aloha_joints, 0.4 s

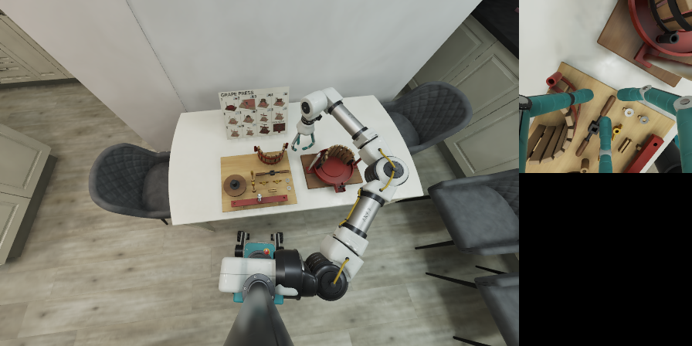R joints 111 38 -100 72 -78 96 25, 630 -196 964, -5 -2 -100, -99 -15 6, 34, tips 0 -24 199, 20 11 199, -20 12 200. Torso joints 272. Base. Camera 128 -6 1772, 39 2 -92, 4 -100 0
[1.929, 0.658, -1.745, 1.264, -1.369, 1.670, 0.444, 0.19, 0.000, -0.024, 0.199, 0.020, 0.011, 0.199, -0.020, 0.012, 0.200, 0.272, 0.000, 0.000, 0.000]

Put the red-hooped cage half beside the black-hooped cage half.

[1.891, 0.524, -1.714, 1.354, -1.378, 1.585, 0.654, 0.20, 0.000, -0.023, 0.199, 0.020, 0.011, 0.199, -0.021, 0.012, 0.199, 0.272, 0.000, 0.000, 0.000]
